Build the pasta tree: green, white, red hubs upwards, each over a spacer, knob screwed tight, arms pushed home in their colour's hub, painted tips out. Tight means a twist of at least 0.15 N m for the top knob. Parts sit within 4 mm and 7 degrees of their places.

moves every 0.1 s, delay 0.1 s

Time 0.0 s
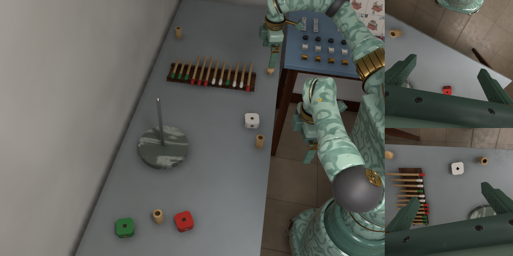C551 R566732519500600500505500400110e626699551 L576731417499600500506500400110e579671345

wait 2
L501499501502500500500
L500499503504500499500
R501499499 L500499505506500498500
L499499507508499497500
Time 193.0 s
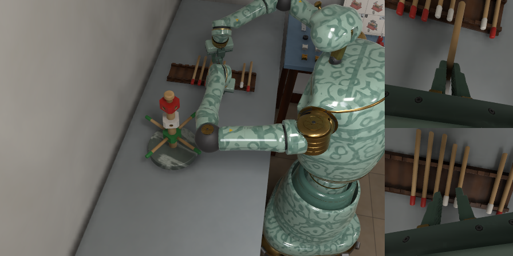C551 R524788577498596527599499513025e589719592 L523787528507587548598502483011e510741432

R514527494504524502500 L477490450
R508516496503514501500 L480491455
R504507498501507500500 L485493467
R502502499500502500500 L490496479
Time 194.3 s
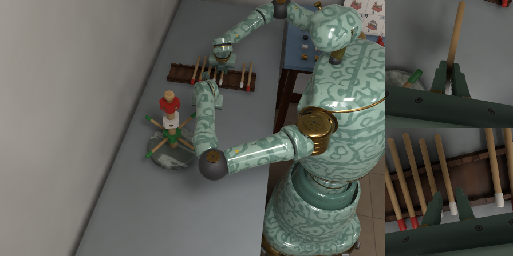C551 R530801575505595532598501481025e587728591 L511783503507588548598501483011e513737405

R500523500
R501517500
R501509500
R501504500
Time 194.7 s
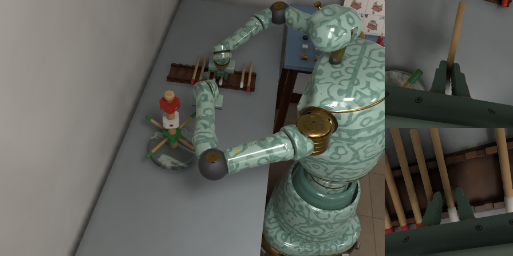C551 R530809575506595532598501481025e586734590 L511783503507588548598501483011e513737405

hold
hold
R500499499500499500475
hold
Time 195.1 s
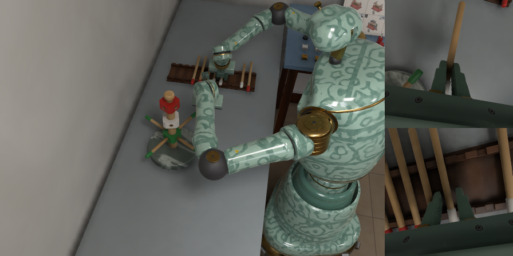C551 R530810575505595532598501482025e586734590 L511783503507588548598501483011e513737405

hold
hold
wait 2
R501495500 L500493495
R501490500 L500484489500499499500
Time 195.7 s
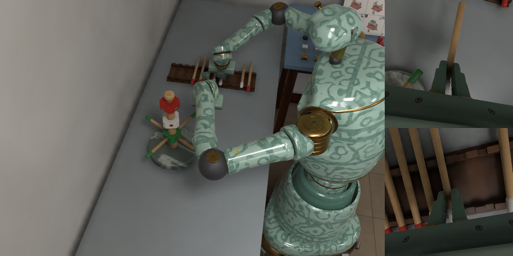C551 R529810575505595532598501482011e586734590 L511783503507588548598501483011e513737405

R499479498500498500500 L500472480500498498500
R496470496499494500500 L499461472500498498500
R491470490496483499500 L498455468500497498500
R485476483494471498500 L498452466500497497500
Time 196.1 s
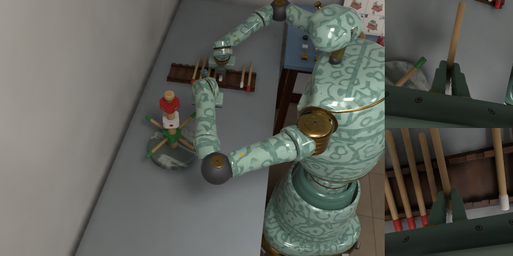C551 R529802574504595531599501487011e587729591 L511771495508587548599499485011e515732397

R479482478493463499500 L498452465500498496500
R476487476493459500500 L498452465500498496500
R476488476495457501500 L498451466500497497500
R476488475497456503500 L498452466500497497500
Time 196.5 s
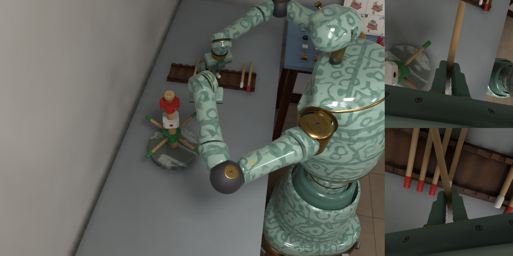C551 R520793565491597521592500539012e585725589 L510750480510586549599494489011e521725386

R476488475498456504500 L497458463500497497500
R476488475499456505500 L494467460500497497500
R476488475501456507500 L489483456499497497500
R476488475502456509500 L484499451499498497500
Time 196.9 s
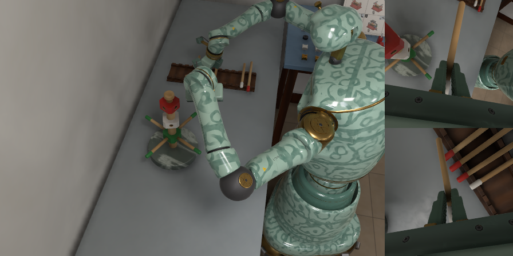C551 R509788554477597507547505588011e583724586 L508732463511586550599490494011e527720378

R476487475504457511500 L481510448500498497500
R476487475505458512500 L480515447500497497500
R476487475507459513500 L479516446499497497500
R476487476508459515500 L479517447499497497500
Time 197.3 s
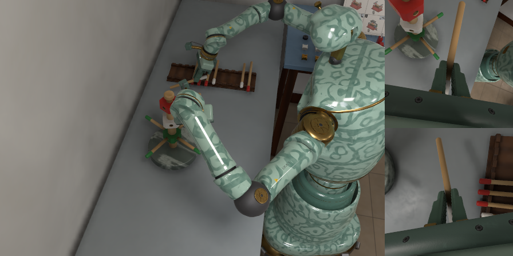C551 R497783543462592492482501598011e580724583 L500735441514585551599486498011e536724368

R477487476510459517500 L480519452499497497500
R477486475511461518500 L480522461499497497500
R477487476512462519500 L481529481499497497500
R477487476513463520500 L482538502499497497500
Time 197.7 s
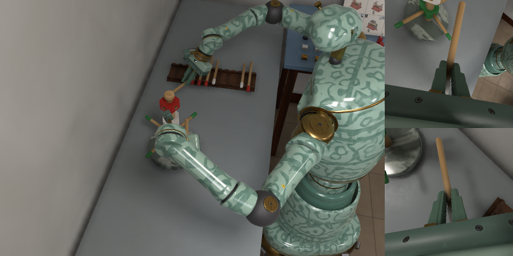C551 R486777533450584479431476568011e577726579 L491743420516584552598481502011e542727364

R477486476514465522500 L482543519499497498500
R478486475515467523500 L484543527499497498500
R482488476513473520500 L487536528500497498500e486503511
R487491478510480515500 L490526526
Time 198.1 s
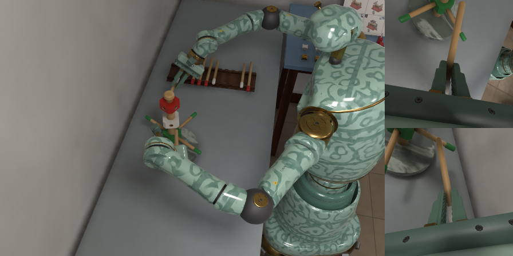C551 R476771522439572466421441516011e573729573 L483761426517584551597476506011e537729367

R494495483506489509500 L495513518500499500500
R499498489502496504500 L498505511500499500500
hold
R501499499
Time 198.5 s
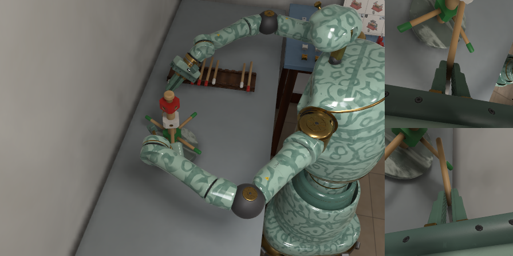C551 R472769514436566461430429495011e571730569 L480769435517584551596475508011e533730371

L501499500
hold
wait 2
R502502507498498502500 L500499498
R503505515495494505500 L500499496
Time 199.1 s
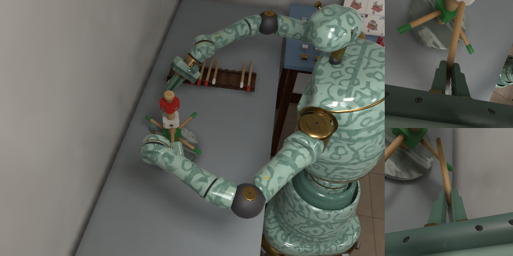C551 R472769514436566460430429495011e571730569 L480769435517584551597475508011e533730371

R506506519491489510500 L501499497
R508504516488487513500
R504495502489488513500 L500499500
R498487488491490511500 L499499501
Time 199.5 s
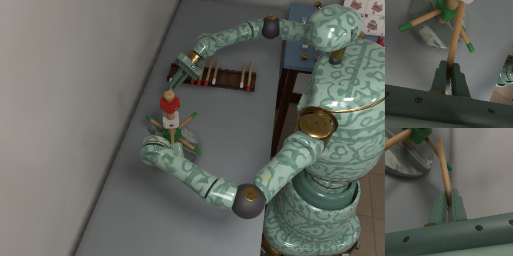C551 R475771521435549443443418495011e577742578 L480768434517584551597475508011e533730371

R497489485494494507500 L500500501
R499495490 L501500502
R501498495 L501499503
R501499498
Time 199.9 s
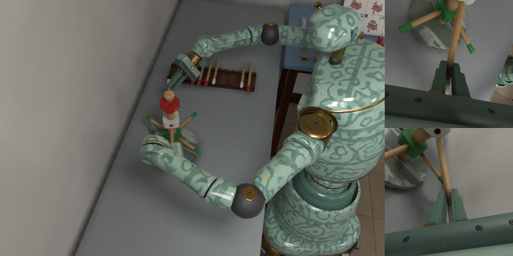C551 R473768516435540435450413497011e577748575 L480769435517584551597475508011e533730371

hold
hold
R501499498 L501499501
R501499495 L500499503
R501499492 L500499506
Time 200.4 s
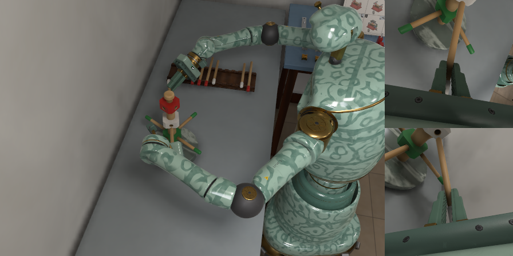C551 R473768516435540435450413497011e577748575 L480768435517584551596475508011e533730371

R502499490 L500500507
R502499490 L500500507
R501499492 L500499506
R501499494 L500499504
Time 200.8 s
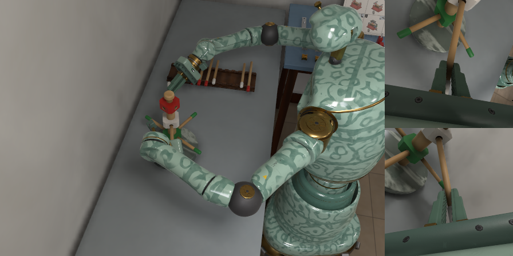C551 R474767512435540435450413497011e576748574 L479769438517584551597475508011e531730373

R501499495 L500499502
L501499501
hold
R502499495
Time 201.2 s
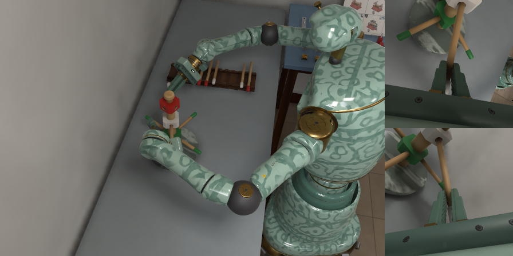C551 R474767511435540435450413497011e576748574 L479769439517584551596475508011e531730373

hold
hold
R501500499 L501499500
R501500502 L501499499
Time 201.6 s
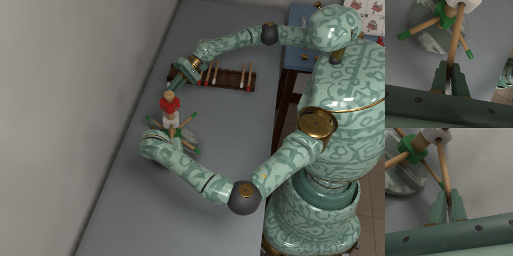C551 R474767511435540436450413497011e576747574 L479769439517584551596475508011e531730373

L501499498
R501499502
hold
hold
R501499502500500500511 L501499498501500500511
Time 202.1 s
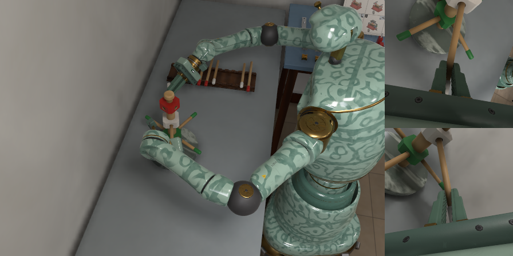C551 R474768511435539435450413497011e576748574 L479769439517584551597475508011e531730373

hold
hold
hold
R499500503502502499500 L501500497498500500500
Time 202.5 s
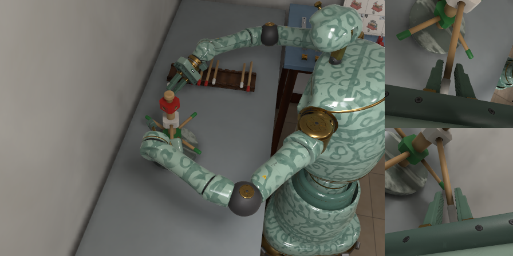C551 R474768512436539435450413497022e576748574 L479769439517584552596475508022e531730373

R498500506505506498500 L501501493494501500500
R497502511510511495500 L502501488489503499500
R495504518515517492500 L504503480483505498500
R493505523518522490500 L504504475479506498500
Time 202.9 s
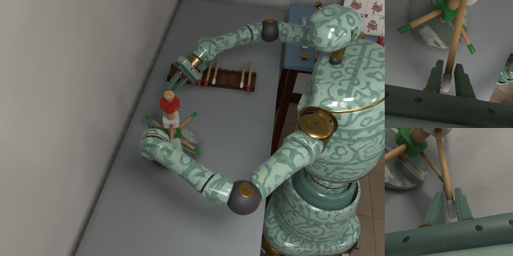C551 R473768514432547444446416495022e575742575 L480769436519588544596475509022e530729374

R494504525518524490500 L504503473478506498500
R495502523516521491500 L503502477481505498500
R497500516512515494500 L503501484486504499500
R499499509507509496500 L502501491492503500500
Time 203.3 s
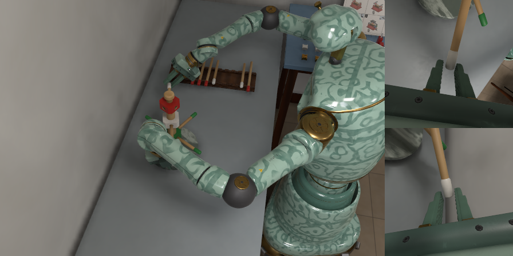C551 R470770524428567481433426494022e572725570 L481771425524596514596475508022e527726377

L501500497497501500500
R501500500500501499479 L501499499499500500479
R501500499500500500500
hold
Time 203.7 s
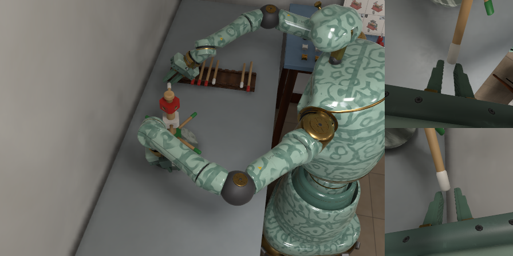C551 R470770527430570491430429495007e571722566 L481771423525597506597475508004e527725378

hold
R501499498 L500499502
R501500493 L500499505
R501500489 L500499507
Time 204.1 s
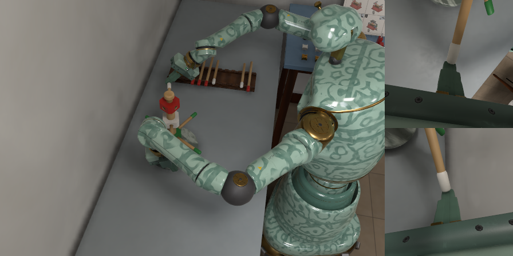C551 R470770526429570491430429495000e570722566 L481771423524597506597475508000e527725378

R502499488 L501499507
R503499484 L501498509
R504499480 L501498512
R503499481 L500498514
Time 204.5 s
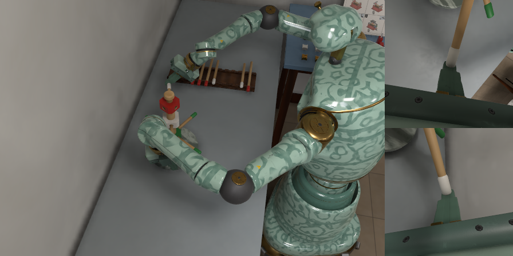C551 R470770524429570493430429496000e570721564 L481771424524597505596475509000e526725379

R503500482 L500497514
R503500483 L501497513
R504500482 L501497512
R504500482
